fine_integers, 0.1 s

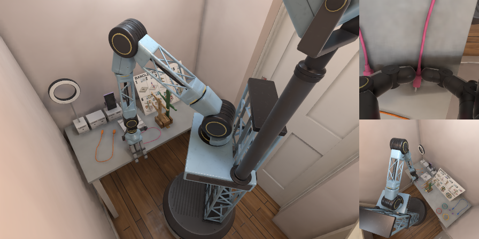R 522 -50 803, 2 3 -100, -69 72 1, 7, tips 0 -18 157, 30 107 171, 0 13 159, -30 103 174. Camera 182 620 1902, 6 -66 -74, -98 -16 7
52163,-4981,80327,-11594,28869,393,729,0,-1754,15687,3034,10698,17087,0,1305,15914,-3034,10269,17356

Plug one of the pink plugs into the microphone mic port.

52172,-4979,80814,-11341,28969,389,0,0,-1194,15407,3034,10587,17157,0,435,15427,-3034,10784,16999
